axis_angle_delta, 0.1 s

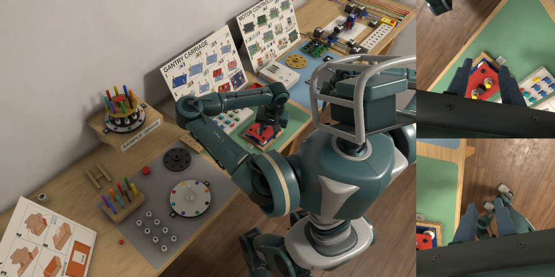R 372 -271 969, 0 0 -100, -65 -76 0, 26. L 324 46 1006, 2 1 -100, 58 81 2, 40. Base. Camera -307 538 1946, 58 -23 -78, -37 -93 0

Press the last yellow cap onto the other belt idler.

done
